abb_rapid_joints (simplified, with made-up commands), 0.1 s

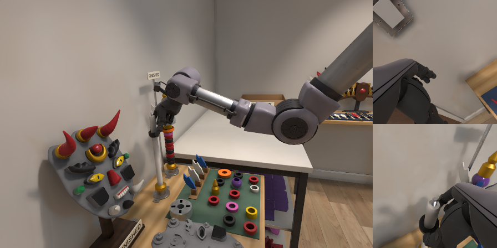R joints 29 5 83 -6 -73 56, 658 -327 264, 27 32 -91, 67 -74 -6, 21, tips 15 20 124, 22 67 126, 5 45 62, -12 43 56, -28 40 51. L joints 25 25 92 25 -80 1, 592 424 282, 0 0 -100, -100 0 0, 96, tips 15 12 123, 26 -105 124, 5 -106 125, -16 -106 122, -40 -102 103. Torso joints 650. Base. Camera 307 264 500, 35 -89 -30, -94 -34 -6
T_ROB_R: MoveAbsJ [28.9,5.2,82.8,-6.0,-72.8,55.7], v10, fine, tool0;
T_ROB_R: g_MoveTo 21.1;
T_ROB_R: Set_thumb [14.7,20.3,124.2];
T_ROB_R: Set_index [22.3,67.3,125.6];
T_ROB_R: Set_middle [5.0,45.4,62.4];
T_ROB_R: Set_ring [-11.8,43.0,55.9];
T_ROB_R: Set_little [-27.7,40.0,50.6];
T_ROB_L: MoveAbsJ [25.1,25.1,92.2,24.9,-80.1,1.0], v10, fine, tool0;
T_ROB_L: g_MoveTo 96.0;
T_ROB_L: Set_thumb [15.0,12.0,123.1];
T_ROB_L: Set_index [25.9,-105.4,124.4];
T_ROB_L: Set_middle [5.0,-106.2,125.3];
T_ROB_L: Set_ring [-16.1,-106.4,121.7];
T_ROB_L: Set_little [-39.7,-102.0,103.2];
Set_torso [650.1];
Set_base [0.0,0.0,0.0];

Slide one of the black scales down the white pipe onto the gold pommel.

T_ROB_R: MoveAbsJ [26.6,4.7,75.9,-7.0,-63.5,57.2], v300, fine, tool0;
T_ROB_R: g_MoveTo 5.9;
T_ROB_R: Set_thumb [17.1,38.1,120.2];
T_ROB_R: Set_index [21.3,51.6,121.4];
T_ROB_R: Set_ring [-11.7,43.1,56.0];
T_ROB_R: Set_little [-27.5,40.1,50.5];
Set_base [0.0,-0.2,0.0];
